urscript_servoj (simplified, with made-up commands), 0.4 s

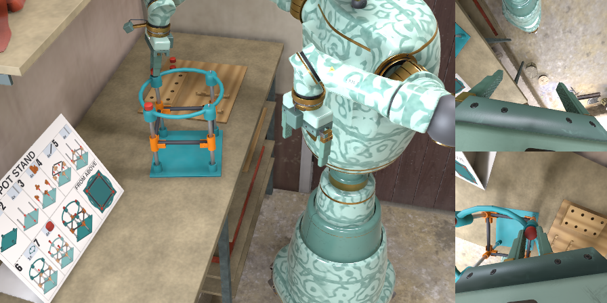R joints 100 64 -93 101 -124 100 9, 493 -359 267, 19 0 -98, -3 -100 -1, 23. L joints 147 60 -119 131 154 -107 111, 312 253 379, 0 0 -100, -23 97 0, 110. Torso joints 417. Base. Camera 807 1109 1228, -26 -71 -66, -93 37 -4
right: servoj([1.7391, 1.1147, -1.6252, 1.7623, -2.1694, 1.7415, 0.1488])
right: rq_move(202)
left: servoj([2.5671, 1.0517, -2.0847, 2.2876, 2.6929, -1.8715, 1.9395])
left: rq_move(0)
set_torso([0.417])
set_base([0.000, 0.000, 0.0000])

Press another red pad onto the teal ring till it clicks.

right: servoj([1.6968, 1.1150, -1.6268, 1.7573, -2.1729, 1.6948, 0.1677])
right: rq_move(254)
left: servoj([2.5624, 1.0441, -2.0839, 2.2809, 2.6915, -1.8687, 1.9372])
set_base([0.000, 0.000, -0.0005])
